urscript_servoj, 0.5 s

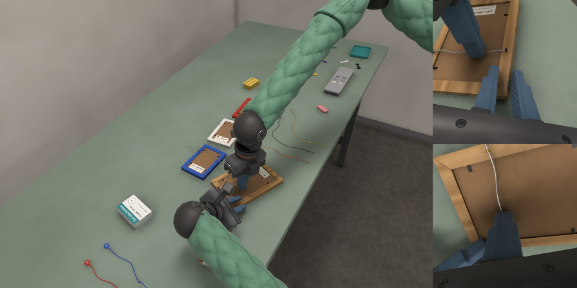R joints -52 134 33 103 110 -52 99, 798 -367 28, 12 7 -99, -85 -50 -14, 0. L joints 73 -1 -70 55 119 -86 72, 812 -306 23, -57 -60 -56, -47 80 -38, 17. Torso joints 515. Camera 857 275 785, 1 -74 -67, -100 5 -7
servoj([-0.9002, 2.3353, 0.5726, 1.8016, 1.9122, -0.8992, 1.7232]) # right
rq_move(255) # right
servoj([1.2698, -0.0234, -1.2288, 0.9602, 2.0828, -1.5019, 1.2516]) # left
rq_move(216) # left
set_torso([0.515])

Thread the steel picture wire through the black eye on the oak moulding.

servoj([-0.8957, 2.3405, 0.5713, 1.8149, 1.9086, -0.8954, 1.7396]) # right
servoj([1.2687, -0.0228, -1.2341, 0.9603, 2.0768, -1.5008, 1.2522]) # left
rq_move(226) # left
